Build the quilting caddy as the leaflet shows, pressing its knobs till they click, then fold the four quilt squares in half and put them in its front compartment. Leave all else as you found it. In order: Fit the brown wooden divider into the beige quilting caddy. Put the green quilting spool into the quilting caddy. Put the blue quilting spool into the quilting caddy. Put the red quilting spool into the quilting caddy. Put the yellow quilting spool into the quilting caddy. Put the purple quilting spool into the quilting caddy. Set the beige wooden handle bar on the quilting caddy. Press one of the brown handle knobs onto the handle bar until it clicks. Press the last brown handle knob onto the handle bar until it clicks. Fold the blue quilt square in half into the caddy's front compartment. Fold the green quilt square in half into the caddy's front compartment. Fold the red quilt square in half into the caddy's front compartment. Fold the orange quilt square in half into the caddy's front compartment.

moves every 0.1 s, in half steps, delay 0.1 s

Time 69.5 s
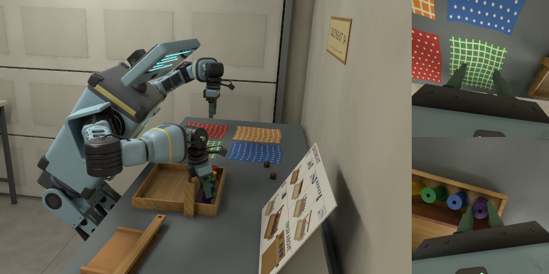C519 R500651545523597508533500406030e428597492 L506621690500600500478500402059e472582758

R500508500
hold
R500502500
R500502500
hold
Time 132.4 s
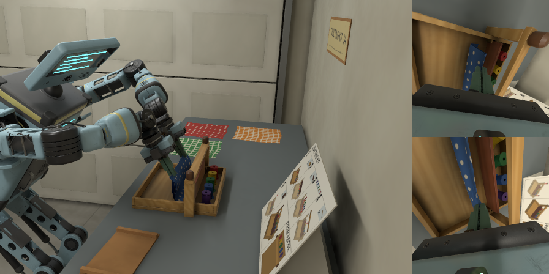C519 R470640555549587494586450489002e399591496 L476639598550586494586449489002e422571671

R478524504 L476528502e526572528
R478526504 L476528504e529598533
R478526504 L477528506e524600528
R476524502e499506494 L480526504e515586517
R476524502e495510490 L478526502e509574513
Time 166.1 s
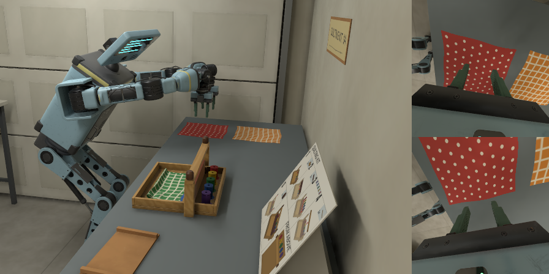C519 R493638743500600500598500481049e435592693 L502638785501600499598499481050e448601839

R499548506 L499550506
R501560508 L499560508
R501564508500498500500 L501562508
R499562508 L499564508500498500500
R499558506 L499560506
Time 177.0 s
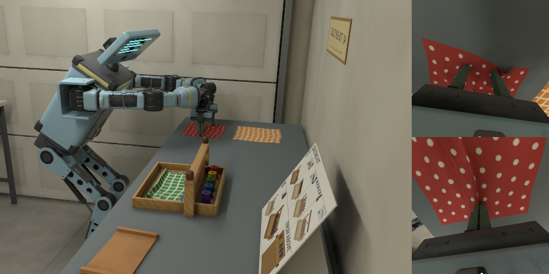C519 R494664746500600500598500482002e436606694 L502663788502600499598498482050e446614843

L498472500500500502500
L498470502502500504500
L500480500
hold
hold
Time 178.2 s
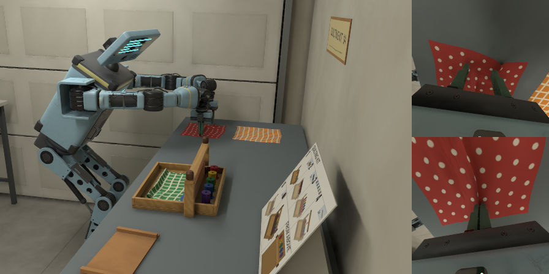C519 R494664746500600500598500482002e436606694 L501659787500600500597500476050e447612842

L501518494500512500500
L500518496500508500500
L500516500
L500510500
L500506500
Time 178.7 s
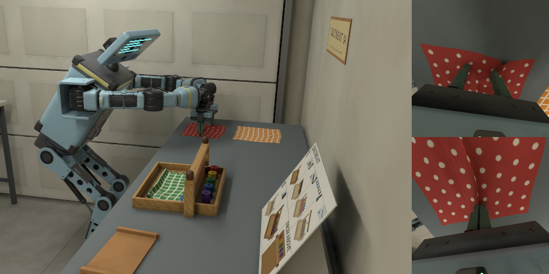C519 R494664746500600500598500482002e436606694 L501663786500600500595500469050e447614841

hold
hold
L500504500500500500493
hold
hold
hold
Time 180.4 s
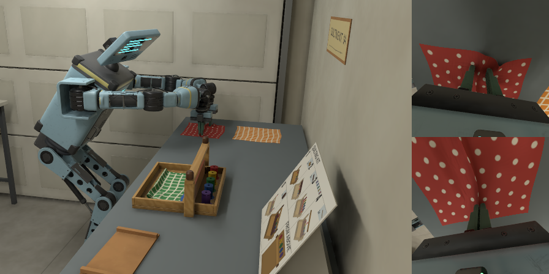C519 R494664746500600500598500482002e436606694 L501663786500600500595500469025e447614841

hold
L500504500500500500493
hold
hold
hold
L500504502500500502494
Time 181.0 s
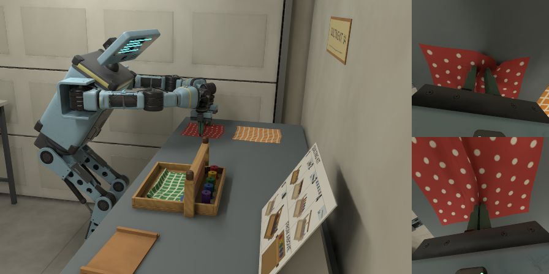C519 R494664746500600500598500482002e436606694 L501663786501600500595499469019e447614841

hold
hold
hold
L500504500502500500495
hold
hold
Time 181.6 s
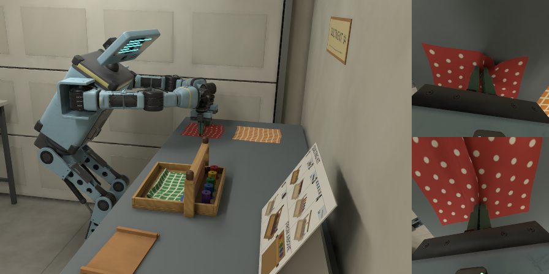C519 R493664746500600500598500482002e436606694 L501663786500600500595500469006e447614841

hold
L500504500500500502495
hold
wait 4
R502498500 L500498500500498500500
R500488500 L500488502500496500500
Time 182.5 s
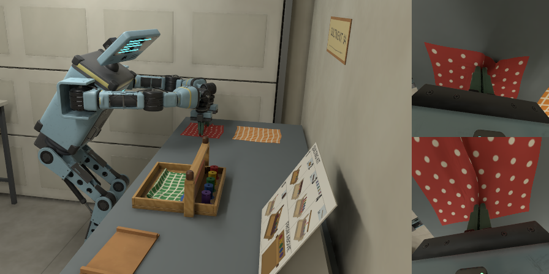C519 R493664746500600500598500482002e436606694 L501663786500600500595500469002e447614841

R500470500 L502472502500494500500
R500456498 L502456502500494500500
R500450498 L500448502500494500500
R500448500 L500448502500492500500
R500446500 L502446502500492500500
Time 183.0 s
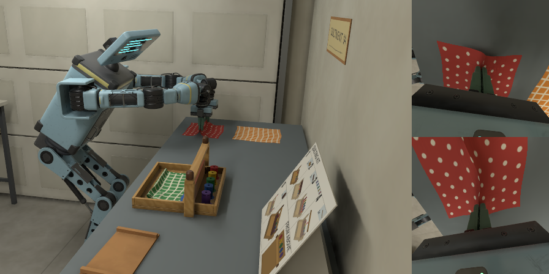C519 R494656746500600500598500482002e436602694 L501655787500600500596500473002e447610841

R500446500 L502448502500492500500
R500448500 L502446502500492500500
R500446500e495466508 L500446502500492500500
R500442500e495462510 L500442502500494500500e500460496
R500438500 L500440502e498446496
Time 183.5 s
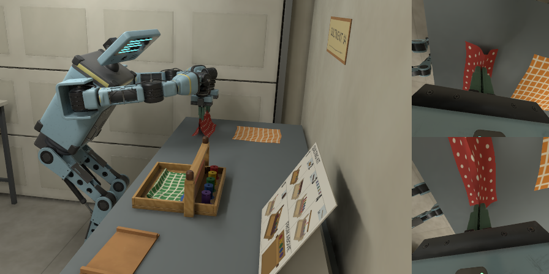C519 R494641746500600501598500482002e435594696 L502641787500600500598500480002e447603840

R500438500 L500436500e497440494
R500444498 L500442500
R500458500 L500456500e497466492
R500472500 L500474500
R500488500 L502488500
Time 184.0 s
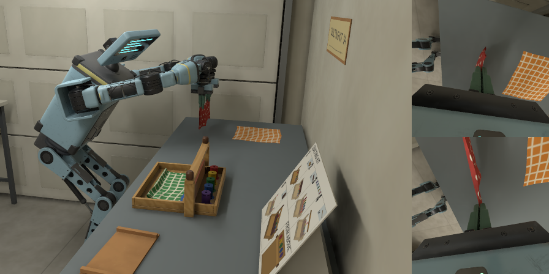C519 R494626746500600501598500482002e433586699 L502626787500600500598500481002e447591838

hold
hold
hold
hold
hold
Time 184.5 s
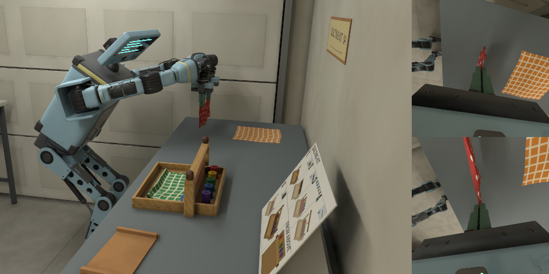C519 R494624746500600501598500482002e433585700 L502624787500600500598500481002e447590838

hold
hold
hold
B500499500
B500497500
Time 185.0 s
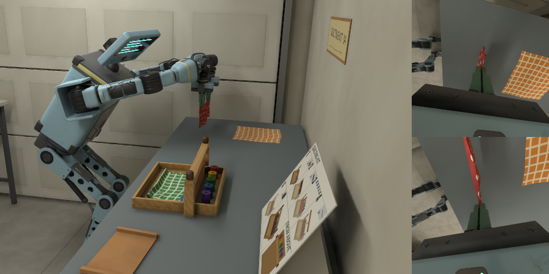C519 R494624746500600501598500482002e433585700 L502624787500600500598500481002e447590838

B500494500
B500492500
B500490500
B500488500
B499485500
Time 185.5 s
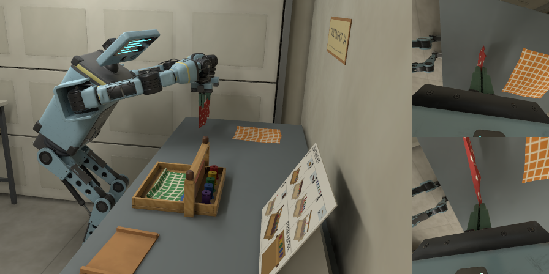C519 R493624742500600501598500481002e433585697 L501624784500600500598500481002e446590835

B499483500
B500481500
B500479500
B500477500
B499475500
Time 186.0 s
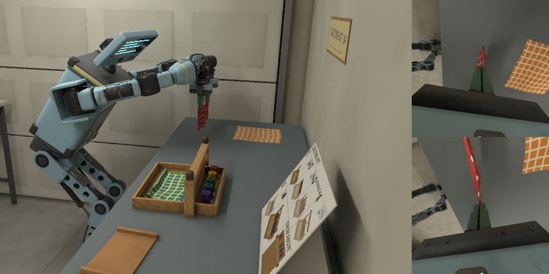C519 R492624733500600500598500482002e431585688 L500624775500600500598500481002e445590825

L498498500 B499473500
B499472501
B500470501
R500500500 B500469500
B500467500
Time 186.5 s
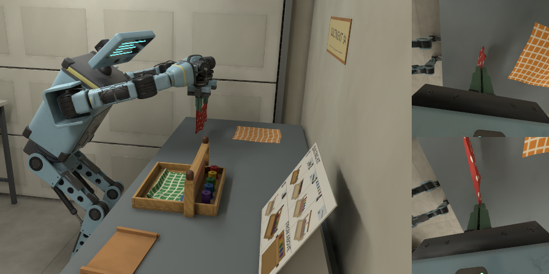C519 R490624719500600500598500482002e429585673 L498624761500600500598500481002e443590811

B499466500
B499464500
B499463500
B499462500
B499461500
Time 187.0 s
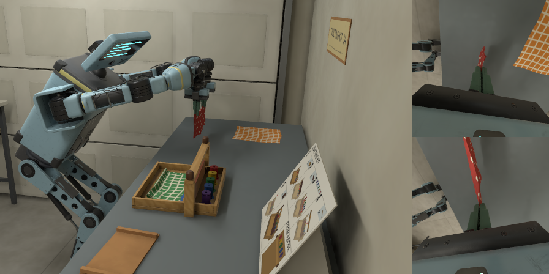C519 R487624700500600501598500482002e427585655 L495624742500600500598500481002e440590793

B499461500
B500460501
B500459501
B499459500
B499459500
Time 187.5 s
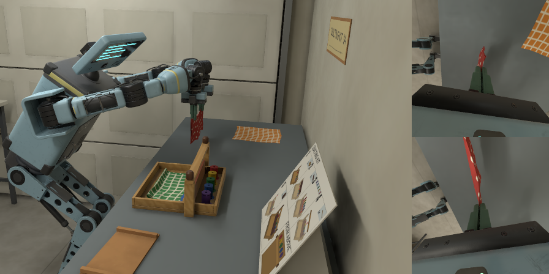C519 R484624679500600501598500482002e424585634 L492624721500600500598500482002e437590772

B499460500
B499459500
B499459500
B499459501
B499460501
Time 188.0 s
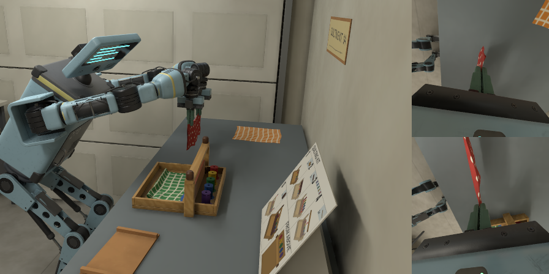C519 R481624658500600501598500482002e421585612 L489624700500600500598500482002e434590750

B500461500
B500462500
B499462500
B499463500
B499465500
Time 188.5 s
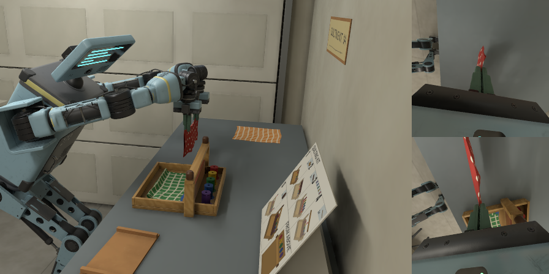C519 R479624637500600501598500482002e418585591 L487624679500600500598500482002e431590729

B499466500
B499467500
B500468500
L500500500 B500470500
B500472501
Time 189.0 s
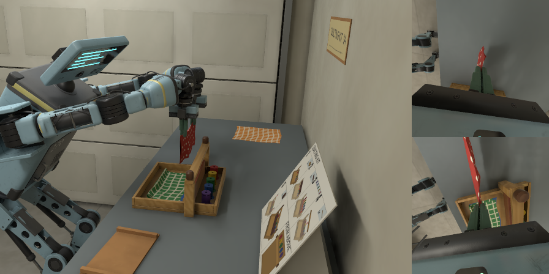C519 R476624619500600501598500482002e416585573 L484624661500600500598500482002e429590711

B499474501
B499475500
B499477500
B500480500
B500482500
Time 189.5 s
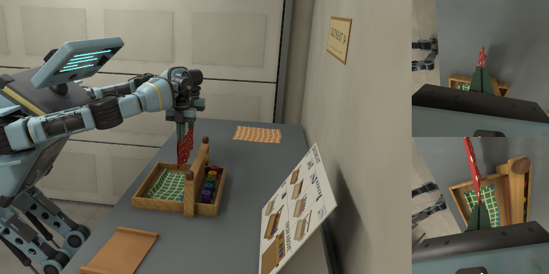C519 R474624605500600501598500482002e414585560 L482624647500600500598500482002e426590698

B500484500
B500486500
B500488500
B500490500
B500492500
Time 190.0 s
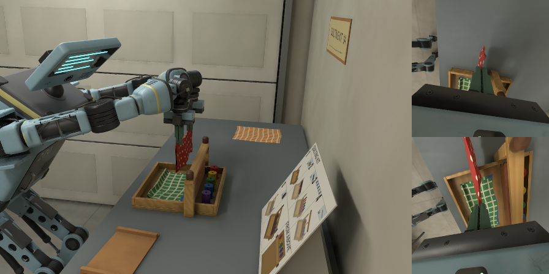C519 R473624597500600501598500482002e413585551 L481624639500600500598500482002e426590689

B499495500
hold
hold
hold
hold
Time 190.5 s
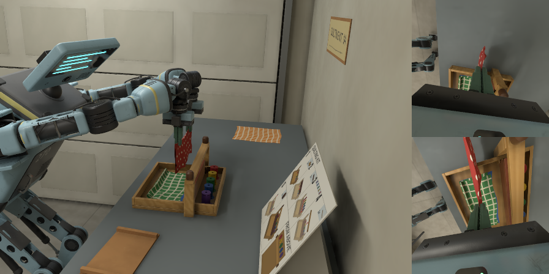C519 R472624595500600501598500482002e412585549 L480624637500600500598500482002e425590687

hold
hold
hold
hold
hold
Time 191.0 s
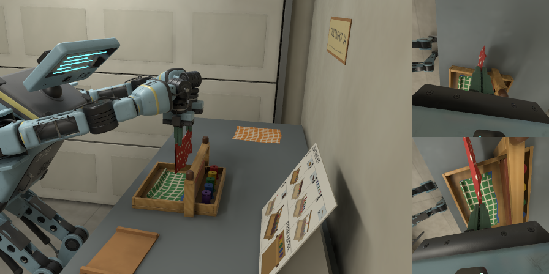C519 R473624595500600501598500482002e412585549 L480624637500600500598500482002e425590687

hold
hold
hold
hold
R497500492 L495500492
R490498479 L488498481e496488500
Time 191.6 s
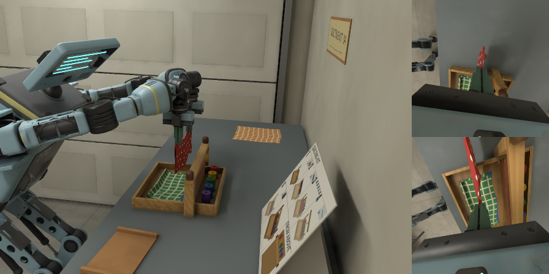C519 R472624595500600501598500482002e412585549 L480624637500600500598500482002e425590687

R481498460500498498500 L479498462500498498500e494480497
R472498447500496496500 L470496447500496496500
R467498439 L465496439500496496500
R467496437500498498500 L461496438
R467496437498496498500 L461496438498498498500
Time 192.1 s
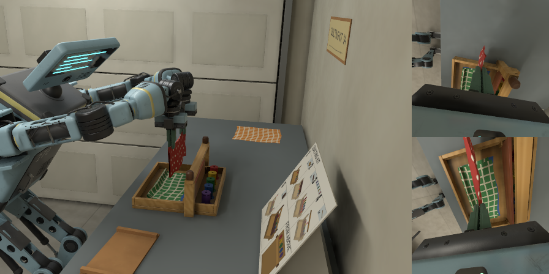C519 R466624583503600501599497484002e413585531 L473623625503600500599497484002e425587685

R467496437498496498500e481494422 L463498437498496496500
R469500439498496498500 L467498439498496496500
R473502441500498496500 L469502443498498496500
R482510452500498496500 L480508454500498496500
R489516461498500496500 L487518461500500496500
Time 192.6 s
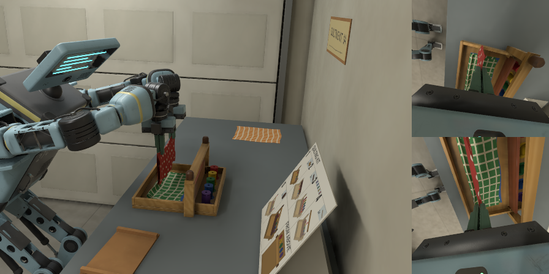C519 R458624566507600500599493487002e408585510 L464623609506600499599494486002e426586678

R493520465498500496500 L493522465498500496500
R495520467498500496500 L495522467499500494500
R496522474499500494500 L498520476499500494500
R502522482499500494500 L502522482499500494500
R507522491499500492500 L507522493499500492500
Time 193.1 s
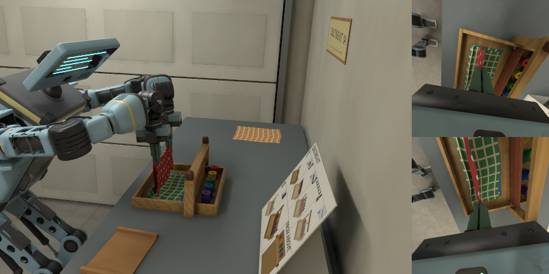C519 R456629558511599499598489487002e404588500 L462629601511599499599489487002e427587673

R512522497499500492500 L512522497499500490500
R516522497499500490500 L516520499499500490500
R520520498499500488500e500504498 L520520498499500488500
R522520498499500486500e498502496 L522522498499500486500
R522520498499500486500 L522522498499500486500
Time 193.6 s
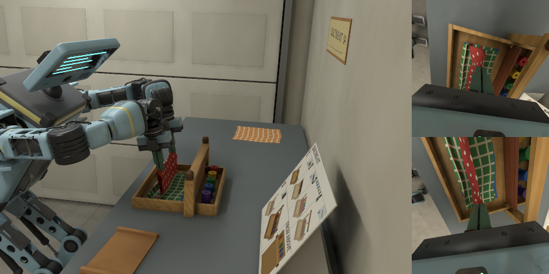C519 R461635557520598498597480487002e403591498 L466635599520598497597480487002e428590673

R522524496497500486500 L522522498497500486500
R524524496497500484500 L524524496497500486500
R522524498497500484500 L524526498499500486500
R522526498499500484500 L522526498499500484500
R522524496499500486500 L522524498497500484500
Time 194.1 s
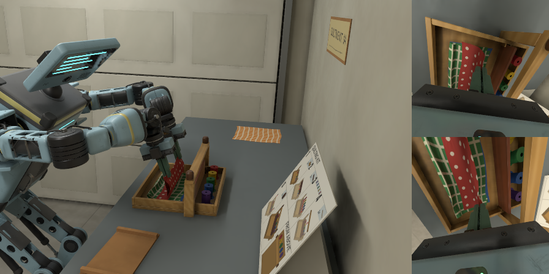C519 R467641556534594496593466488002e403594497 L472641599533594496594467487002e428593674

R522522496497500486500 L522522498497500484500
R522524498497500484500 L522524498497500486500
R522526498499500484500 L522524498499500486500
R522524496499500486500 L522524498499500484500
R522522496497500486500 L522524496497500484500
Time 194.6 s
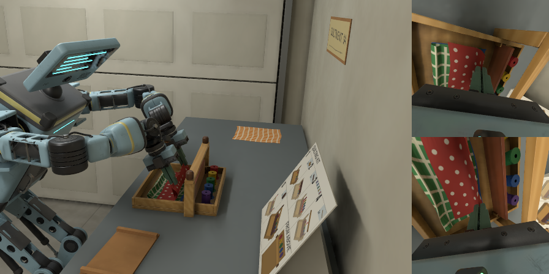C519 R473648556546588495588453488002e403598496 L478648598546589494588454488002e429597675

R522524498497500484500 L522524498497500484500
R522524498497500484500 L522522498499500486500
R520522496499500486500 L520522498499500486500
R518520498499500488500e500508500 L520520498499500486500
R514516497499500490500 L514516497499500490500
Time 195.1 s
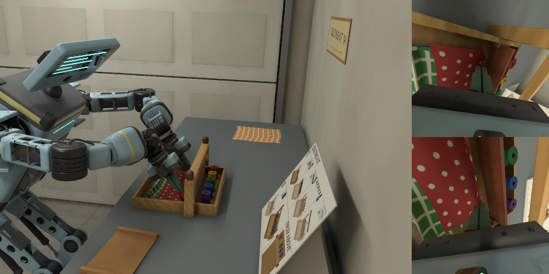C519 R479654555558582493581442489002e403602495 L484654597557582493581442489002e429601675

R510510499499500492500 L510508499499500494500
L504506500
L502502500500500498500
L500500500
hold
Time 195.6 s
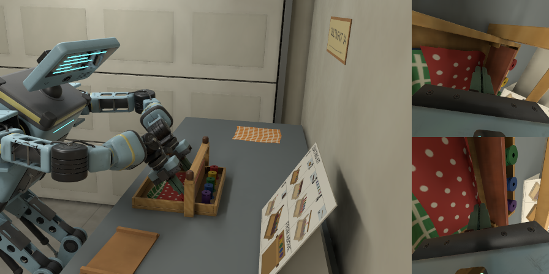C519 R480656554561579493578438490002e403603496 L486656597561579492578439489002e429603675

hold
R500500500500500500514 L500500500500500500514
hold
hold
hold
hold
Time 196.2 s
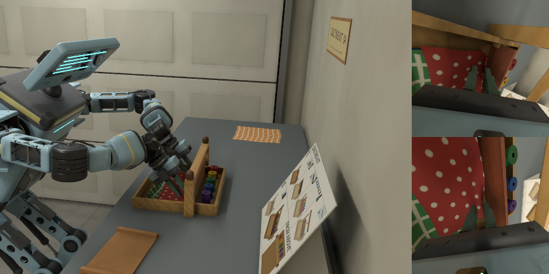C519 R480656554561579493578438490016e403603495 L486656597561579492578439489016e429603675

hold
hold
R498496500 L498496500
R494490501500500500505 L494490501500500500505
R490482501 L488482503
R484478503500502500503 L484478503500500500504
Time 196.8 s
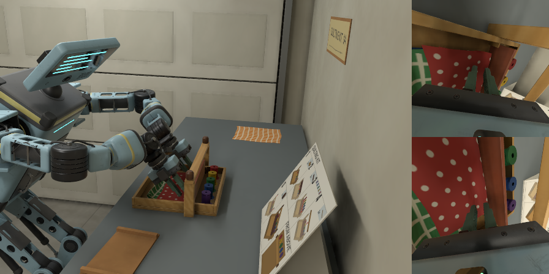C519 R480655555561579493578438490021e403603495 L485655597561579492578439489020e429602675

R482474504 L482472502
R481472506500500504507 L482470504500500504507
R483470515503500514500 L483470517501500516500
R484470525504500526506 L484472525504500526506
R485468531503498532500 L485470531505500533500
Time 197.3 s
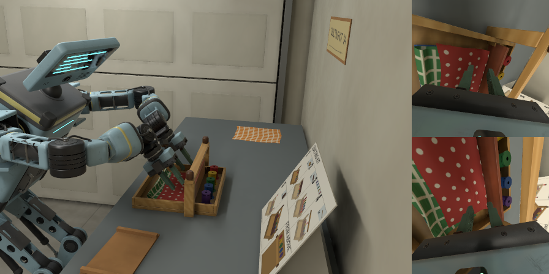C519 R475648556558581493581442489031e403599495 L480648599557582492581442489031e428598678

R485468533503500534505 L485470531503500534505
R488474543505502535500e523474554 L488472543503500534500
R491478559505502535504 L493478558505502535504
R493482576505502535500 L499482576505504535500
R497484586505504533503 L505486585505506535503
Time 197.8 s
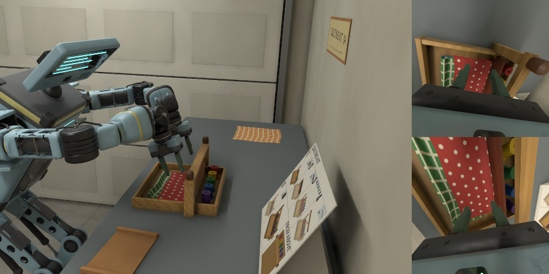C519 R472641567530595496594470486046e409593508 L477640610530595496594470486046e427594682

R499488586505506531500 L507488587505504533500
R499488580504506528500 L505490579504504528500
R499492558502504522500 L503492558502504522500
R499496538503502514500 L501494538503502514500
R501498516 L501496516
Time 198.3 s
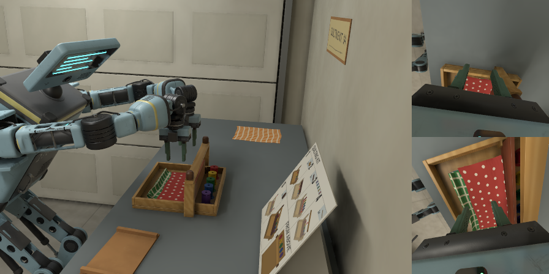C519 R471637588503600500598497482049e414593535 L479637630503600499598497481049e426594687

hold
L500500500
L500500500500500500500
hold
B500503500
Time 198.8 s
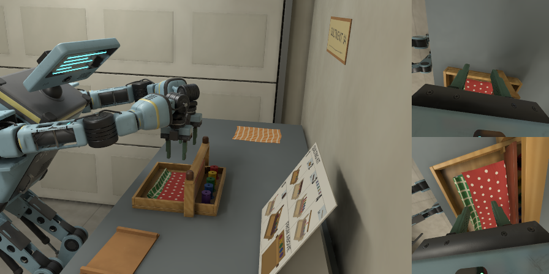C519 R471637590500600501598500481049e415593539 L479637632500600500598500481049e426594688

B500507500
B501513500
B501518500
B501523500
B501526501
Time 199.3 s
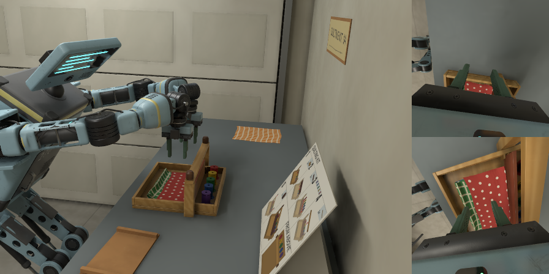C519 R472637595500600501598500481049e415593543 L480637637500600500598500481049e426594692

L500500502 B502530501
B502533500
B502535500
B502536500
B502537501
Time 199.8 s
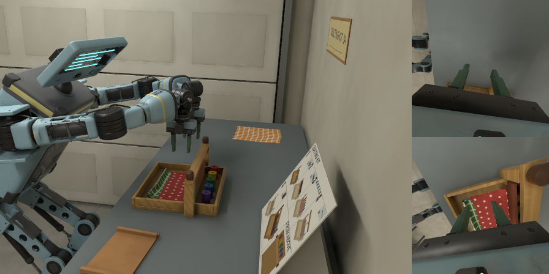C519 R475637611500600501598500481049e418593560 L483637654500600500598500481049e429594709

B502538500
B502537500
B502535500
B501532501
B501529501
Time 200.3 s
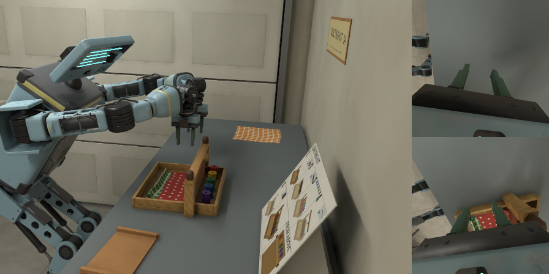C519 R478637631500600501598500481049e422593579 L486637673500600500598500481049e432594728

B501526500
B501522500
B501517500
B501512500
B501507500
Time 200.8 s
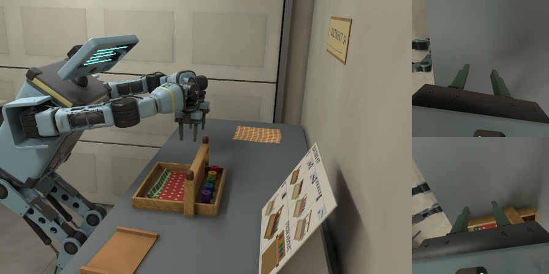C519 R480637645500600501598500482049e424593592 L488637687500600500598500482049e434594741

hold
B502503500
B505506500
B508510500
B511514500
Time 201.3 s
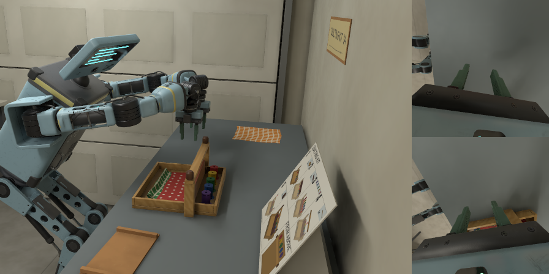C519 R481637646501600501598500482049e425593595 L489636689500600500598500481049e436594744

B514517500
B517520500
B520523500
B522526500
B524529500
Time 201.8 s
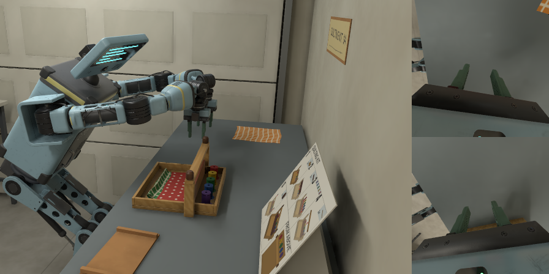C519 R490637655500600501598500482049e434593604 L498636698500600500598500482049e445594753

B526531500
B528533500
B529535500
B530536500
B531537499
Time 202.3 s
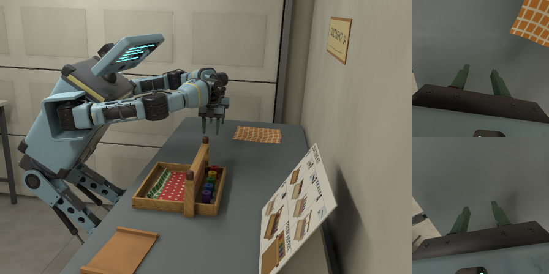C519 R506637671500600501598500482049e450593619 L514637713500600500598500482049e460594768

B532539499
B533540500
B533539500
B533539500
B533539500
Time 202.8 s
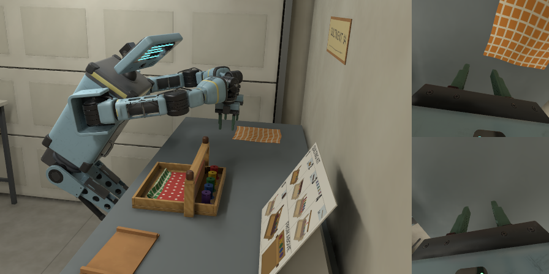C519 R526637689500600501598500481049e469593637 L534637732500600500598500481049e480594786

B532538500
B531537500
B530536500
B528534500
B527532500
